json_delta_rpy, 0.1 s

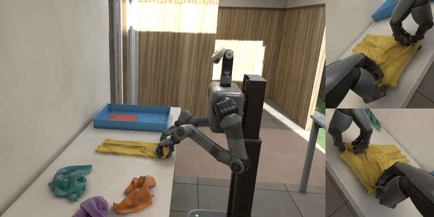R 370 -74 816, 7 1 -100, 94 33 7, 2, tips 19 46 116, 25 62 122, 6 68 122, -15 70 121. L 378 77 817, 6 -2 -100, -92 38 -7, 23, tips 17 -30 122, 25 -68 124, 6 -72 123, -15 -70 121. Base. Camera 281 1627 1605, 7 -95 -30, -100 -9 3

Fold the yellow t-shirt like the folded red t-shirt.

{"right": {"position": {"x": 0.3, "y": 0.4, "z": -0.2}, "grip": 0.00, "thumb": {"thumb_x": -1.2, "thumb_y": -3.3, "thumb_z": 1.5}, "ring": {"ring_x": 1.1, "ring_y": -2.2, "ring_z": 0.0}}, "left": {"position": {"x": 0.9, "y": -0.6, "z": 0.0}, "grip": 0.00, "thumb": {"thumb_x": 1.6, "thumb_y": -8.5, "thumb_z": -4.6}, "index": {"index_x": -0.4, "index_y": 6.1, "index_z": -2.9}, "middle": {"middle_x": 0.0, "middle_y": 4.2, "middle_z": -0.8}, "ring": {"ring_x": 0.1, "ring_y": 2.1, "ring_z": 0.0}}}
